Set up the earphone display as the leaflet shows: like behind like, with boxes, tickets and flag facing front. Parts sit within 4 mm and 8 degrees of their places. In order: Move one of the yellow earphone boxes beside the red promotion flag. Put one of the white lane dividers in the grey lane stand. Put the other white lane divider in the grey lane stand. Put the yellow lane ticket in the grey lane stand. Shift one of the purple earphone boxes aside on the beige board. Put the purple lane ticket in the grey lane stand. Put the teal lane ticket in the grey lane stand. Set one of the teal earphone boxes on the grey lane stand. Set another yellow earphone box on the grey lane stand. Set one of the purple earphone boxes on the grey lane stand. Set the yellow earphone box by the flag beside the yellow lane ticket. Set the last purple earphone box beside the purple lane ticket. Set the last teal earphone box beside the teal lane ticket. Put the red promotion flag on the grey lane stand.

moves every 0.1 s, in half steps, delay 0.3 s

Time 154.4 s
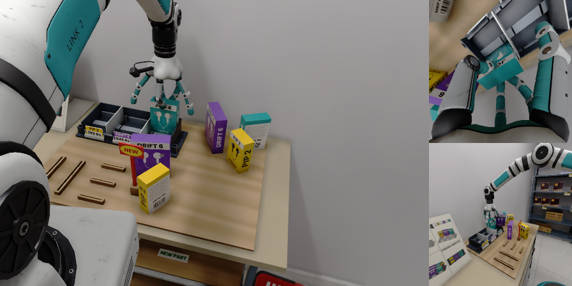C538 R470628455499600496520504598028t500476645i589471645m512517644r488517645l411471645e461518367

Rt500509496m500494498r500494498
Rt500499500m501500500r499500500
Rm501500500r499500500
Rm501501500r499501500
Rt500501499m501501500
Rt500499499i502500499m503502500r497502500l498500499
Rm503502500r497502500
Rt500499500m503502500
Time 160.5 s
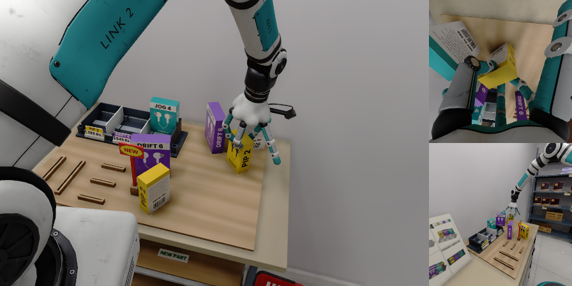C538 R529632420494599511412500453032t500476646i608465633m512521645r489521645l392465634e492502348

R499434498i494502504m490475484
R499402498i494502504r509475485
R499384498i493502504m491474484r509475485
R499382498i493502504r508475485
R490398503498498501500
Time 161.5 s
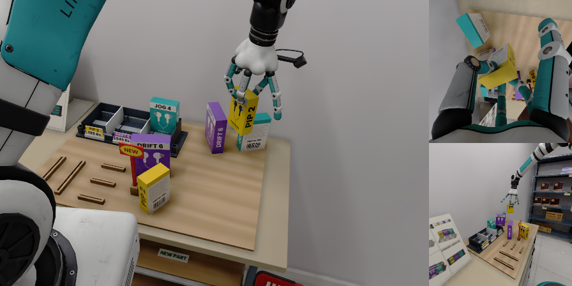C538 R522596423494599510415500448029t500476646i592470644m511519645r490519644l400467640e482485337

R376488549498470501500
R378494548498470501500m494474485r505475486
R378500548500470500500
R378504548501470502500r504475486
R378508548501470502500
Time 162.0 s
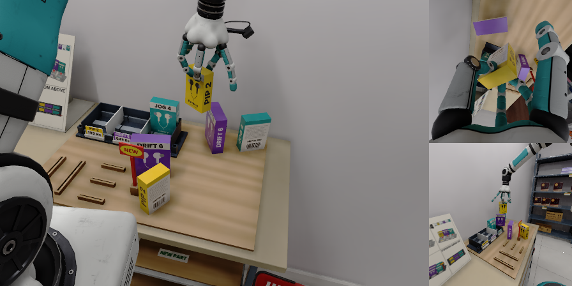C538 R490591436492599507432500427029t500476646i590471645m512519645r489519644l400467640e469485343

R378512548501470502500
R379518547501472502500m495474486r503475487
R381524546500472503500
R384532546500472503500
R385542545501472502500m497474486r502475487
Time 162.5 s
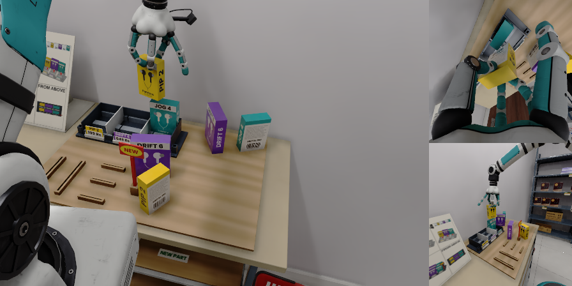C538 R456594450491599504454500411029t500476646i590471645m512519645r489519644l400467640e457493352

R399550539502476503500
R424558529502482503500
R454556519501488502500
R478546507501494502500m498474487r501475488
R494532502
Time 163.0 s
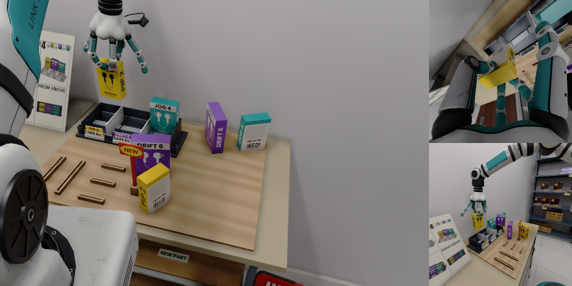C538 R428607461489599502476499403029t500476646i590471645m512518645r489519644l400467640e445510364

R500516500
R502506499
Rm499474487r500475488
R502498496
hold
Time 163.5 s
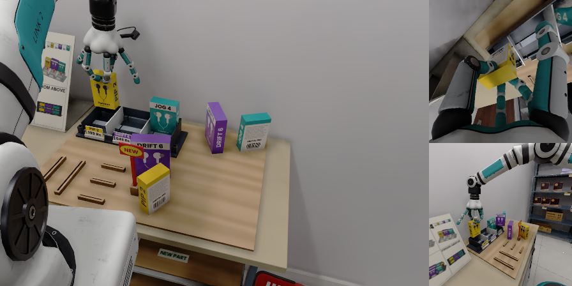C538 R424615463488599501479499402029t500476646i590471645m512518645r489518645l400467640e443516367

Rt500532477r499475488
R503498498
Rm500474487r498475488
R506498498
hold
R505498496500498500500m501473487r498475489
hold
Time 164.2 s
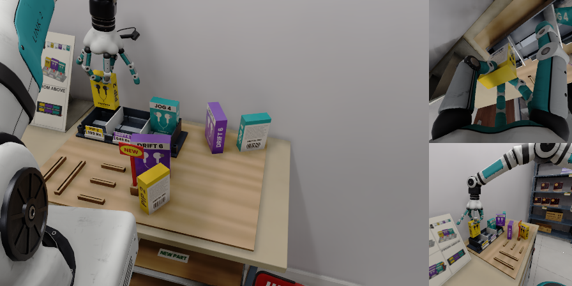C538 R424615462488599502479499402029t500476646i590471645m512518645r488518645l400467640e443516366

hold
R499504496506500501500
R497512492510498500500t500533477m502474487r496475489
R498524491
R501534494
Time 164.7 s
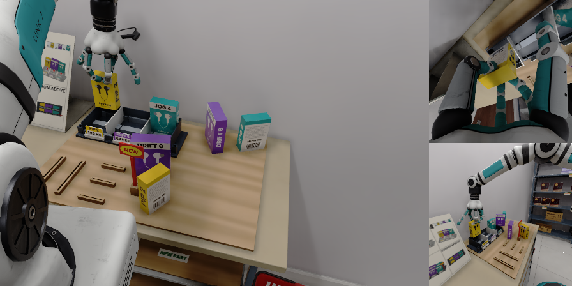C538 R425616462488599502479499402029t500476646i590471645m512518645r488518645l400467640e443515366

R502540499502500499500
R502538499m503474488r495475489
R502534496
R502528496
R503522498
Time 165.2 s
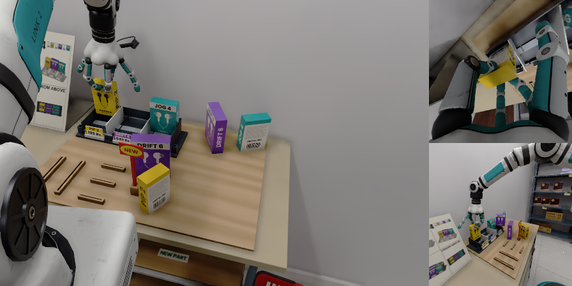C538 R424624462489599506481504402029t500476646i590471645m512518645r488518645l400467640e443518367

R502514499m504473487r495475489
R502508499
hold
R502500496
Rm505474488r493475490
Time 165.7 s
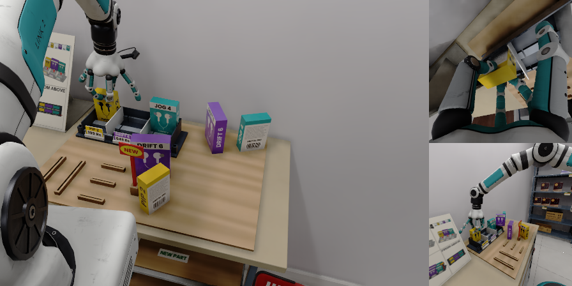C538 R424631462489599506480504402029t500476646i590471645m512518645r488518645l400467640e442521368

Rt500526484m501480492r497481493
Rt500510496m500494498r500495499
Rt500499500m501500500r499500500
Rm501500500r499500500
Rm501500500r498500500
Rt500501499m501501500r498500500
Rt500499499m503502500r497502500
Rt500498499m503502499r497502499
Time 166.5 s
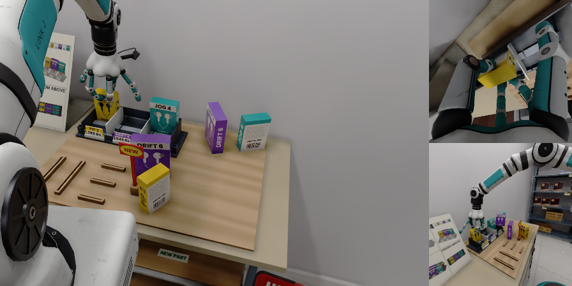C538 R424631462489599506480504402032t500473647i590471645m513519645r488519645l400467640e442521368

Rr497502499
Rm501501500r499501500
R503494498t500498501i503499499m501502501r498503501l498500499
R503472498t500495501i513496493m504506502r496505502l493498495
R506450495500504500500t500495501i516495490r496506502l494498495
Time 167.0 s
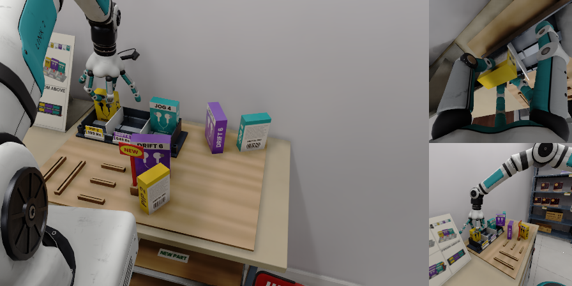C538 R424631462489599506480504402039t500471646i590471645m516521644r485521644l400467640e442521368

R516440482497526500500i515495490m504505501l496499497
R530444466494550502500r498503500l496499497
R540452453491568502500
R545462447488580501500i506498494r499501500l492497493
R545472444488584501500
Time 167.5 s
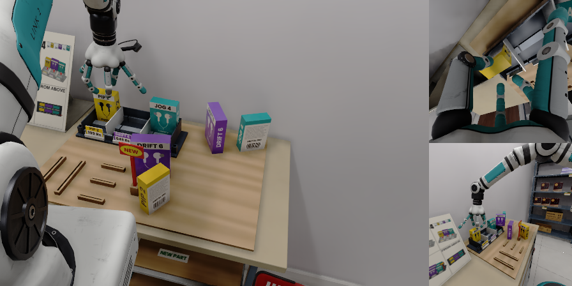C538 R428619457490599506456501410052t500466647i607465634m520527646r480528646l394466636e444511364

R545478444490584500500i504499496l496499496
R547482443490586500500l498499498
R547484443490586500500
R547488443492584499500
R547490443492584499500
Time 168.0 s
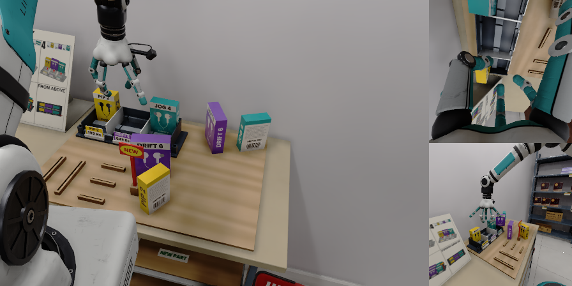C538 R439613444493600504408495461053t500466647i612464629m520528646r480528646l389464630e449496355

R547492443494586499500
R545494444494586499500
R545496444493586498500
R545500444493584498500
R547504443494584499500
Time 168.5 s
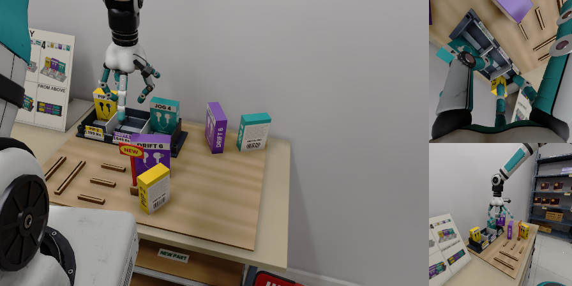C538 R451611429496600503408495539053t500466647i612463629m520528646r480528646l387463629e453486346

R547508443496584498500
R545514444496584498500
R542520449498578497500
R532528460498560497500
R520534471499540498500
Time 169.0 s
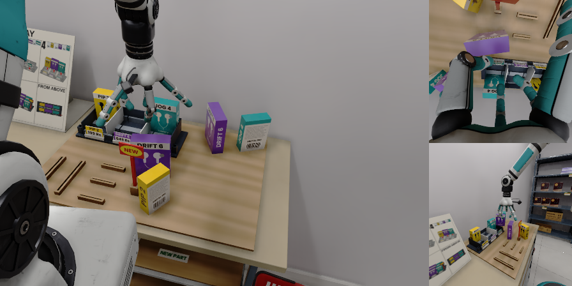C538 R463613414498600501463499593053t500466647i612463629m520528646r480528646l387463629e458481340

R513528484499522498500
R505516493
hold
hold
hold
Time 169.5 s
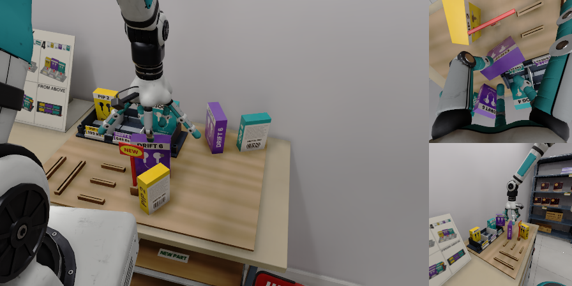C538 R468621408500600500496500600053t500466647i612463629m520528646r480528646l387463629e460482341

hold
R502500499
R502502499
R499520498
R497536500t500502500m499499500r501499500
R497534500t500505500m497496500r503496500
R499520498t500505500
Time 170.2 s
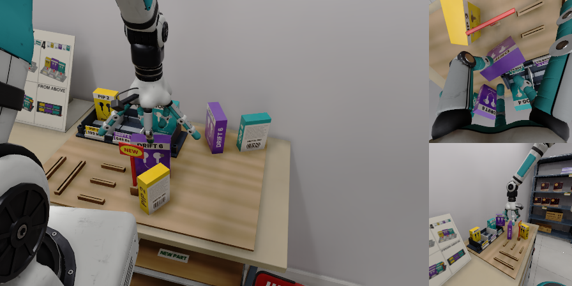C538 R468621408500600500496500600053t500466647i612463629m520528646r480528646l387463629e460483342

R500508497t500505500m497496500r503496500
Rt500505500m497496500r503496500
Rt500505500m497496500r503496500
Rt500505500m497496500r503496500
Rt500500499m499500500r503496500
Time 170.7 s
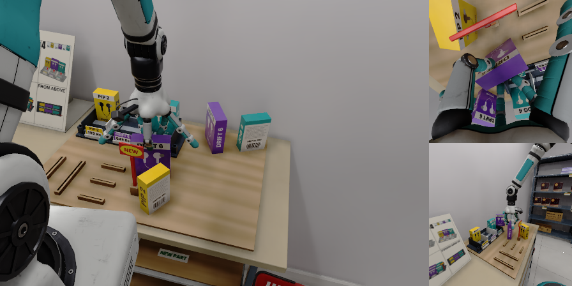C538 R467628408500600500495500600041t500472647i612463629m517523647r483524647l387463629e460486345

Rt500507496i499500501m496495497r503495497
Rt500521489i498501503m490485491r509486491l503501502
Rt500532480i495502504m485477484r515478484l506502505
Rt500533478i494502505m485476483r516476483l506502505
Ri494502505r514476484l506502505
Ri494502505m489476485r511476485l506502505
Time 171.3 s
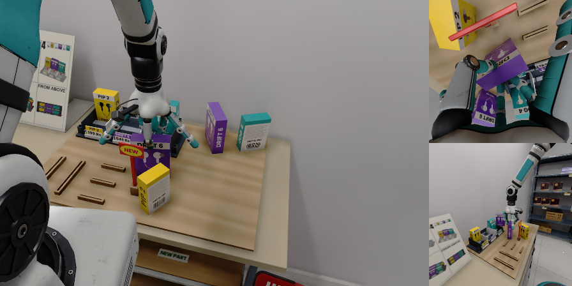C538 R467628408500600500495500600033t500476646i612464630m513521646r487520646l389464631e460486345

R500496497i494502504r510476485l506502505
Ri494502504l506502504
Ri494502504m490475485r509475485l506502504
Ri493502504
Ri493502504m491475485l505502503
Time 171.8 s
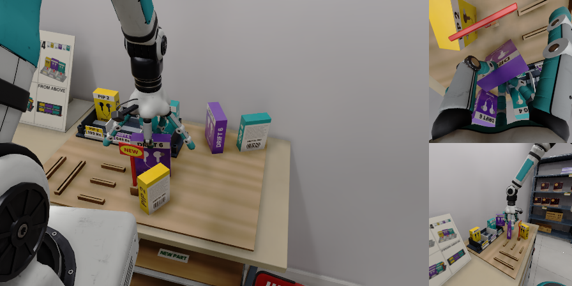C538 R467628408500600500496500600030t500477645i602467638m511520645r489520645l398466638e460485345

R500486500i493502504r508475485
R498466504
R492442519500502500500i495501502m492474485l503501502
R482420542500506500500
R471410566500510500500
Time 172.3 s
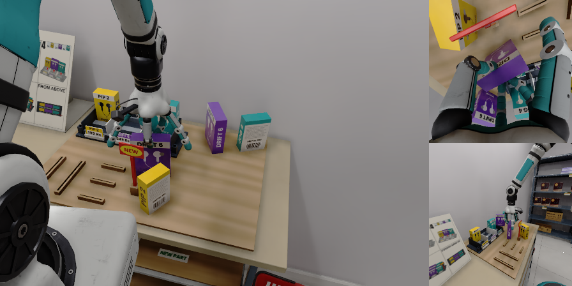C538 R467626409500600500496500600030t500476646i593470643m511520645r489520645l405469643e459484343

R463412583500512500500m493474485r507474485
R461418592500514500500l500500499
R459424596501514502500
R457432600501514502500m493474485r506474485
R457440603501514502500m494474486l503501501
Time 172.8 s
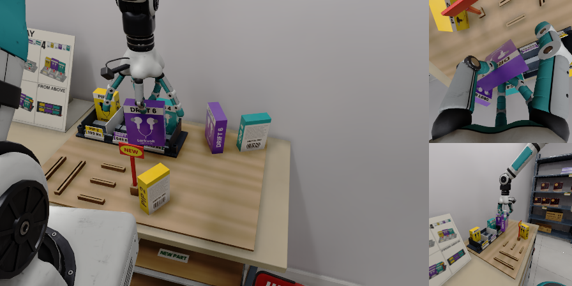C538 R460605425501600500503500600030t500476646i589471645m512519645r489520645l408470644e455483343

R457456597501514502500
R463476585501512502500r505474486
R474496561503508500500
R487514536503504500500
R496518514m495474486r504475486
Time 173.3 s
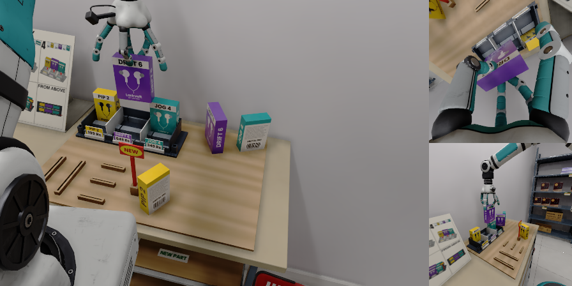C538 R448590452500600500517500599030t500476646i589471645m512519645r489519645l410471645e450497356

R501514502
R503506498
Rm496474486r503475486
hold
hold
